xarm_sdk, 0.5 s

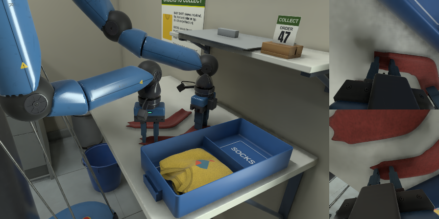R 365 -63 836, 0 0 -100, 96 -27 0, 28. L 568 -26 836, 0 1 -100, -82 -58 0, 28. Base. Camera 222 -693 1257, 26 86 -44, 96 -29 1
right.set_servo_cartesian([364.9, -63.3, 836.4, -179.9, 0.1, 74.6])
right.set_gripper_position(252)
left.set_servo_cartesian([567.7, -26.4, 836.0, -179.8, 0.4, -54.7])
left.set_gripper_position(251)
base.move(0.0, 0.0, 0.0)

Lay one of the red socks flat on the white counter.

right.set_servo_cartesian([365.1, -63.2, 832.5, -179.9, 0.1, 74.6])
left.set_servo_cartesian([567.9, -26.4, 832.3, -179.8, 0.3, -54.8])
base.move(0.1, 0.2, 0.0)
